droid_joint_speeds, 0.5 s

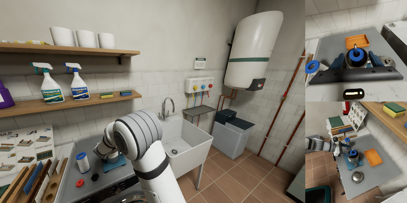R joints -34 24 112 -109 28 -51, 651 274 208, 85 3 -53, 4 -100 0, 78. Torso joints 498. Camera 13 127 721, 91 -23 -33, -25 -97 0

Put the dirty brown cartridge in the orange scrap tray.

[0.06, 0.20, -0.11, -0.22, 0.00, 0.20, 0.29, 0.000]
